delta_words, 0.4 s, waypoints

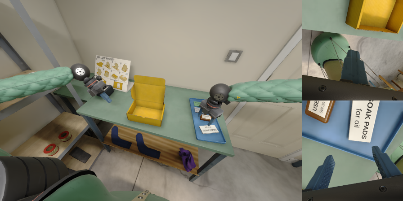R 334 506 392, -1 100 0, 43 0 -90, 68. L -259 415 464, 52 84 -13, 82 -54 -20, 0. Base. Head 17 41. Camera 1450, 0 67 75, 100 0 0

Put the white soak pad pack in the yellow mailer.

R right 48 down 27 near 13 cw 20 L right 1 up 1 near 1 open 1 B500500500
